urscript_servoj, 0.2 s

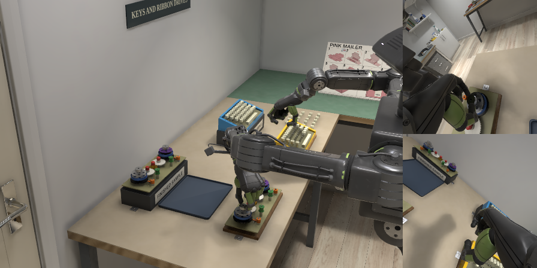R joints 99 90 -96 119 71 -60 33, 434 -399 1001, 1 -1 -100, 100 1 1, 18, tips 17 24 107, 17 71 108, 6 44 74, -10 40 66, -22 39 59. L joints 89 -1 -108 64 109 -109 -159, 433 33 895, 1 2 -100, 72 -69 -1, 10, tips 18 -29 107, 18 -63 109, 6 -45 63, -10 -43 56, -22 -42 51. Torso joints 423. Base. Camera 66 1184 1687, 37 -83 -41, -91 -41 0
servoj([1.7260, 1.5664, -1.6745, 2.0758, 1.2450, -1.0531, 0.5845]) # right
rq_move(207) # right
set_thumb([0.017, 0.024, 0.107]) # right
set_index([0.017, 0.071, 0.108]) # right
set_middle([0.006, 0.044, 0.074]) # right
set_ring([-0.010, 0.040, 0.066]) # right
set_little([-0.022, 0.039, 0.059]) # right
servoj([1.5565, -0.0216, -1.8858, 1.1248, 1.9102, -1.8991, -2.7680]) # left
rq_move(229) # left
set_thumb([0.018, -0.029, 0.107]) # left
set_index([0.018, -0.063, 0.109]) # left
set_middle([0.006, -0.045, 0.063]) # left
set_ring([-0.010, -0.043, 0.056]) # left
set_little([-0.022, -0.042, 0.051]) # left
set_torso([0.423])
set_base([0.000, 0.000, 0.0000])

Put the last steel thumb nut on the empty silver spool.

servoj([1.7258, 1.5665, -1.6747, 2.0746, 1.2456, -1.0524, 0.5834]) # right
rq_move(205) # right
set_thumb([0.016, 0.024, 0.107]) # right
set_index([0.017, 0.071, 0.107]) # right
set_ring([-0.010, 0.040, 0.065]) # right
set_little([-0.021, 0.039, 0.059]) # right
servoj([1.5547, -0.0257, -1.8866, 1.1210, 1.9094, -1.8976, -2.7692]) # left
rq_move(255) # left
set_thumb([0.018, -0.037, 0.103]) # left
set_index([0.020, -0.054, 0.105]) # left
set_little([-0.021, -0.042, 0.051]) # left
